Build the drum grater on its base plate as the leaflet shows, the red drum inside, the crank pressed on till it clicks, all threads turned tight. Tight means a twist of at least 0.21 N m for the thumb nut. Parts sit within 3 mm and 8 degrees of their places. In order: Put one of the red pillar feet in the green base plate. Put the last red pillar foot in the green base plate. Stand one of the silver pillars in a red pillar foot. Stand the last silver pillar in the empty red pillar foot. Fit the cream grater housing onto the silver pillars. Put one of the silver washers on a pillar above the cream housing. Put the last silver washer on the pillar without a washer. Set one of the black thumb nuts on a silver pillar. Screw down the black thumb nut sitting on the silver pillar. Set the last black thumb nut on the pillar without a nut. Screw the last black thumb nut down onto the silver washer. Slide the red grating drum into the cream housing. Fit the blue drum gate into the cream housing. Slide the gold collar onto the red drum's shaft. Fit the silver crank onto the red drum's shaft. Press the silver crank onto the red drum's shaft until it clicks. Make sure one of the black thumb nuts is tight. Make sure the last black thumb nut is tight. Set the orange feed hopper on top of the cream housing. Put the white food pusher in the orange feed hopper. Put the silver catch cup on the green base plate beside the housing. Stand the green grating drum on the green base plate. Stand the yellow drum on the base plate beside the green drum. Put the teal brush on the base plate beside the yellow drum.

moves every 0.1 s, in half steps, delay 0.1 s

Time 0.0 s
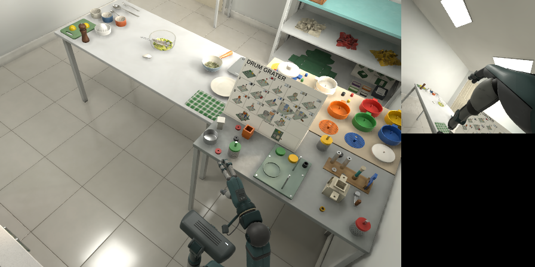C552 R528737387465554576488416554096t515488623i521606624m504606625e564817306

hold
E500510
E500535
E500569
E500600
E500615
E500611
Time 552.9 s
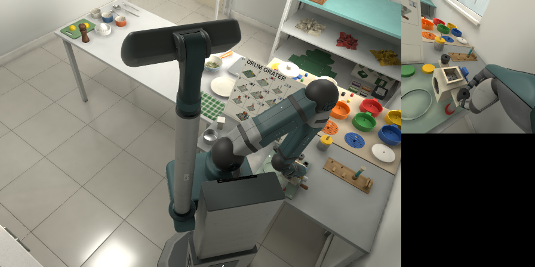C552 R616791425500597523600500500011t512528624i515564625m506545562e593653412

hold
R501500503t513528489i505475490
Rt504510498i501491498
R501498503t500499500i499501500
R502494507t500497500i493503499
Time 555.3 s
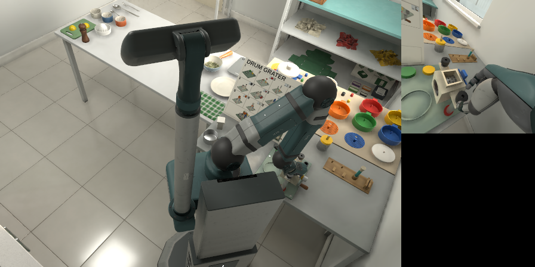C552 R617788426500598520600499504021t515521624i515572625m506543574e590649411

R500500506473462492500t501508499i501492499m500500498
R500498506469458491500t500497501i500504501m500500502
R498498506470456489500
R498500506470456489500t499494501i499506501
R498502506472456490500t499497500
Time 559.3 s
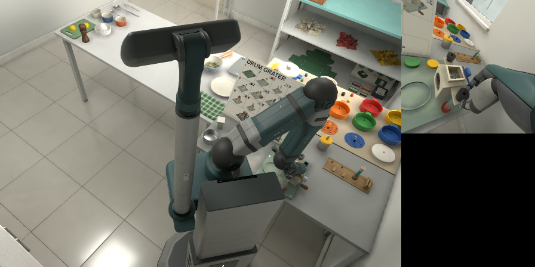C552 R617791425499599514599500513010t509529623i515564625m507545563e592651412

R502502501508512501500t518524492i503480493
R502502501508510501500t518525491i503479492
R502500501506510500500t518527490i504478492
R502500501506510500500
R502500501506510500500
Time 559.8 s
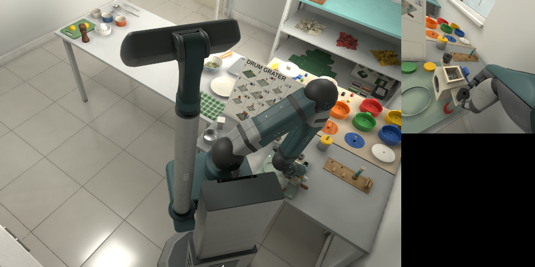C552 R616791425499598520600500504011t511528624i515564625m507545563e593652412

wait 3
R499500502500500500500
hold
Rt517527490i503476491
hold
R501500503t511517495i501485495
Rt502503500i501497500
R504498501502502501500t500498500i501502500
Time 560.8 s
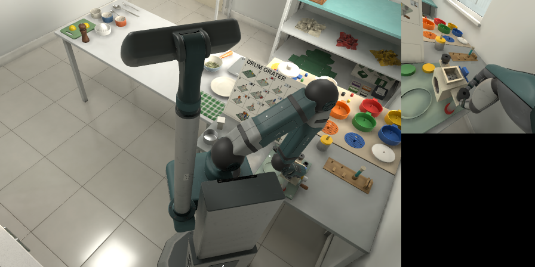C552 R616791425500598522600500501011t511528624i515565625m507545563e593652411

Rt500496500i501504500
R503496499t503493500i501507500m500500502
R501490498500500500500t505494500i500507500m500499506
R501486498t506495500i500504500m500498507
R498488499t503499501i499501500m500499507
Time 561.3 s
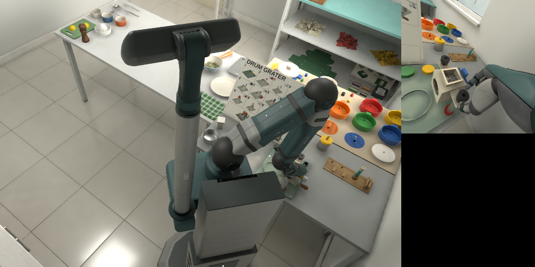C552 R617789425500597523600500500022t513521624i516572625m507544566e592651411

R500490500m500500506
hold
R500498500t500501500
hold
Rm500500501
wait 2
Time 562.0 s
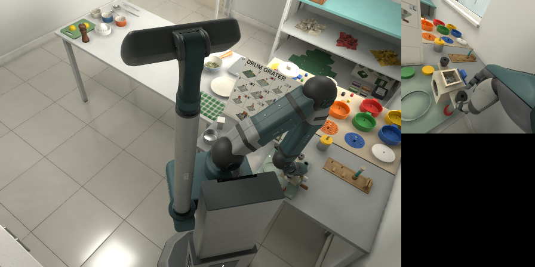C552 R617788425500597522600500500022t515521625i515573625m507543574e590649410

R499500502494490500500t500501500i500499500
R501500503486480497500
R501500504478468496500
R500500506472462494500
R500498506472460494500
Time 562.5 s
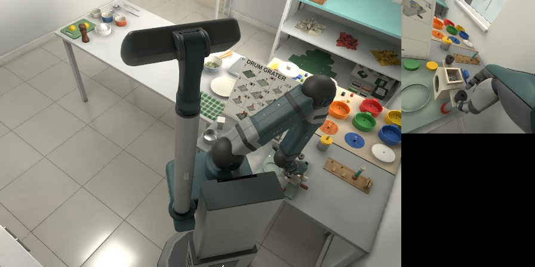C552 R617788425499599511599499517021t515521625i515572625m507543574e589648411

R501500504476466496500
R501512504486478497500
R499522502494490500500t500505500i500495500
R499518502
R500506500500500500500t500505500i500495500
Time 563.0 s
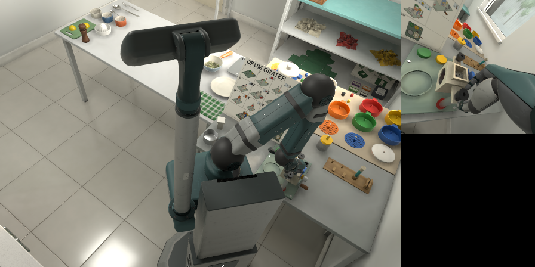C552 R617791426501600496593500538018t515523625i515570626m507543574e590649413

R500500500t500499500i500494500
Rt500505499i500496499
Rt501517495i502485495m500500498
Rt503531489i504474489m500500497
Rt504539484i506467484
Rm500500497
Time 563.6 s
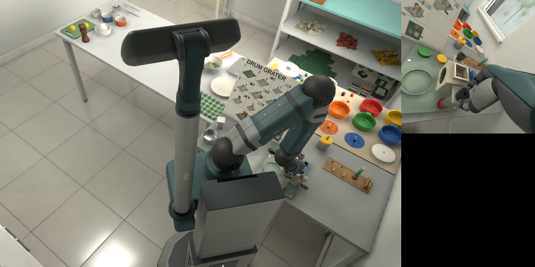C552 R617791426501600496593500537012t515526624i515564625m507544572e590650413

R500498500504504501500t505538484i507466484m500500497
R501498498506508502500m500500497
R503500499508512503500t505536484i506467484m500500497
R501500498508512503500t505534486i506470486m500500497
R501500498508512503500t505532488i505472488m500500497
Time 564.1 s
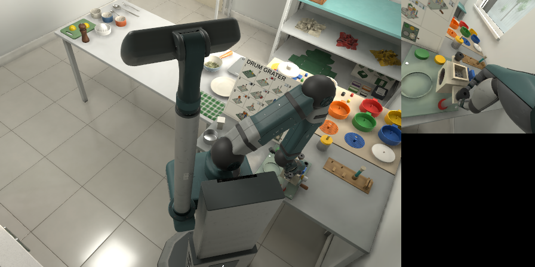C552 R617791426500600500595500531012t514527624i515564625m507544568e590650413

R501500498506510502500t505530489i505473489m500500497
R500500500504506501500t505529489i505474489m500500497
Rt504528490i504475490m500501498
Rt505527491i505476491
Ri504476491m499501499
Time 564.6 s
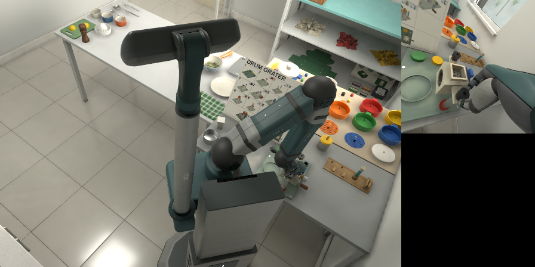C552 R617791425499600504597500526012t514527624i515564625m507544564e591650412

R501500503t506531488i505472488
R501500504504504501500t506536485i503467484
R501500504506508500500t506534486i506470486
R501500503508510501500t507537484i506467484
R501500503508510501500t508537484
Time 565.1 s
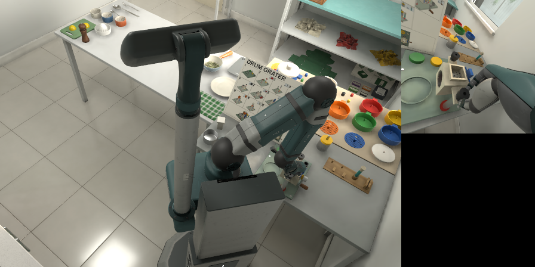C552 R617791425499600507597500522012t513527624i515564625m506545563e591650412

R501500503508512501500
R501500503508510501500
R501500503504506501500
hold
hold
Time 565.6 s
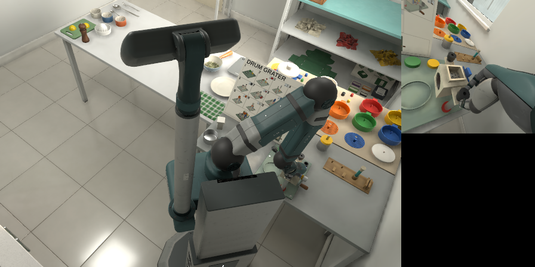C552 R617791425498599512599500514011t511528624i516564625m506545563e592651412

R499500502t511536484
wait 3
Rt509531488i504471487
Rt504514497i501487496
Rt500499500i500501500
Rt500497500i500503500
Rt501496500i501504500
Rt503495500i500506500m500499504
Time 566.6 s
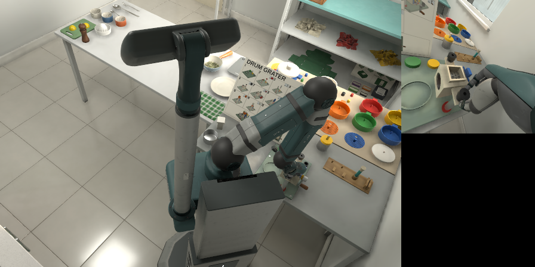C552 R617791426498599512599500515015t511525624i516567625m506545563e592651412

Rt504496500m500500506
Rt503498500i499502500m500500506
Rt501500500i499500500m500500506
Rm500499505
Rt500501500m500500502
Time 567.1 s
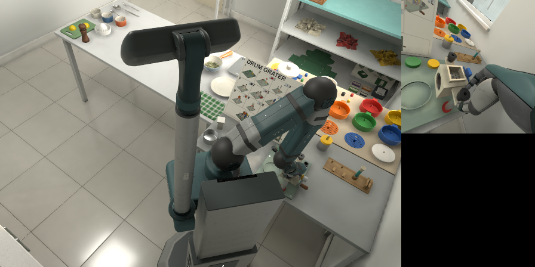C552 R617791426498599512599500515021t515521624i516571625m506544570e592651412

Rm500500502
Rm500500502
hold
R500492500e500492500
R500478500e500478500
R500460500e498460499
R500450500e494450498
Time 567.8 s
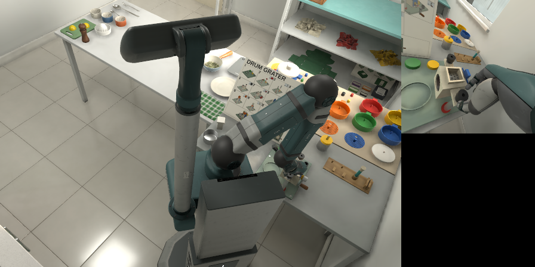C552 R617788426498599512599500515020t515522624i515571625m506543574e591649412

R500446500e492446497
R500452500e496452499
R500464500e506464502
R500482500e512482502
hold
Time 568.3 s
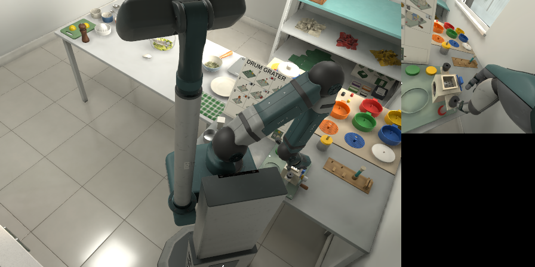C552 R616776425498599512599500515020t515522624i515571625m506543574e591637412

hold
hold
hold
R497520490500502500500
R494542481500506500500
